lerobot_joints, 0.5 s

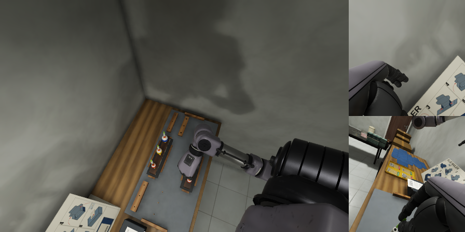R joints -25 20 130 63 -96 -65, 210 -198 226, -16 11 -98, 4 99 10, 0, tips 14 38 124, 21 52 126, 5 43 70, -11 40 62, -27 38 57. L joints 3 26 131 21 -94 17, 450 340 395, 0 0 -100, -100 0 0, 96, tips 15 12 123, 26 -105 124, 5 -106 125, -16 -106 122, -40 -102 103. Torso joints 751. Base. Head -54 60. Camera 199 -54 987, 29 -40 -87, -81 -58 0
{"right_j1.pos": -25.2, "right_j2.pos": 20.2, "right_j3.pos": 129.8, "right_j4.pos": 62.6, "right_j5.pos": -95.8, "right_j6.pos": -64.6, "right_grip.pos": 0, "right_thumb_x.pos": 14.5, "right_thumb_y.pos": 38.0, "right_thumb_z.pos": 124.3, "right_index_x.pos": 20.8, "right_index_y.pos": 52.2, "right_index_z.pos": 125.7, "right_middle_x.pos": 5.0, "right_middle_y.pos": 43.3, "right_middle_z.pos": 69.7, "right_ring_x.pos": -11.4, "right_ring_y.pos": 40.2, "right_ring_z.pos": 62.2, "right_little_x.pos": -27.1, "right_little_y.pos": 37.6, "right_little_z.pos": 56.5, "left_j1.pos": 3.0, "left_j2.pos": 25.9, "left_j3.pos": 130.9, "left_j4.pos": 21.3, "left_j5.pos": -93.7, "left_j6.pos": 16.6, "left_grip.pos": 100, "left_thumb_x.pos": 15.0, "left_thumb_y.pos": 12.0, "left_thumb_z.pos": 123.1, "left_index_x.pos": 25.9, "left_index_y.pos": -105.4, "left_index_z.pos": 124.4, "left_middle_x.pos": 5.0, "left_middle_y.pos": -106.2, "left_middle_z.pos": 125.3, "left_ring_x.pos": -16.1, "left_ring_y.pos": -106.3, "left_ring_z.pos": 121.7, "left_little_x.pos": -39.7, "left_little_y.pos": -102.0, "left_little_z.pos": 103.2, "t1.pos": 750.7, "forward.pos": 0.0, "left.pos": 0.0, "turn_left.pos": 0.0, "pan.pos": -54.3, "tilt.pos": 60.3}

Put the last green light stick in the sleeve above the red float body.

{"right_j1.pos": -25.1, "right_j2.pos": 19.1, "right_j3.pos": 128.2, "right_j4.pos": 61.5, "right_j5.pos": -95.7, "right_j6.pos": -66.3, "right_grip.pos": 0, "right_thumb_x.pos": 15.5, "right_thumb_y.pos": 42.1, "right_thumb_z.pos": 123.1, "right_index_x.pos": 20.9, "right_index_y.pos": 47.4, "right_index_z.pos": 124.5, "right_middle_x.pos": 5.0, "right_middle_y.pos": 43.3, "right_middle_z.pos": 69.6, "right_ring_x.pos": -11.3, "right_ring_y.pos": 40.2, "right_ring_z.pos": 62.7, "right_little_x.pos": -27.0, "right_little_y.pos": 37.6, "right_little_z.pos": 57.3, "left_j1.pos": 3.0, "left_j2.pos": 25.9, "left_j3.pos": 130.9, "left_j4.pos": 21.3, "left_j5.pos": -93.7, "left_j6.pos": 16.7, "left_grip.pos": 100, "left_thumb_x.pos": 15.0, "left_thumb_y.pos": 11.9, "left_thumb_z.pos": 123.1, "left_index_x.pos": 25.9, "left_index_y.pos": -105.4, "left_index_z.pos": 124.4, "left_middle_x.pos": 5.0, "left_middle_y.pos": -106.2, "left_middle_z.pos": 125.3, "left_ring_x.pos": -16.1, "left_ring_y.pos": -106.3, "left_ring_z.pos": 121.7, "left_little_x.pos": -39.7, "left_little_y.pos": -102.0, "left_little_z.pos": 103.2, "t1.pos": 750.7, "forward.pos": 0.0, "left.pos": 0.2, "turn_left.pos": 0.0, "pan.pos": -54.3, "tilt.pos": 60.3}
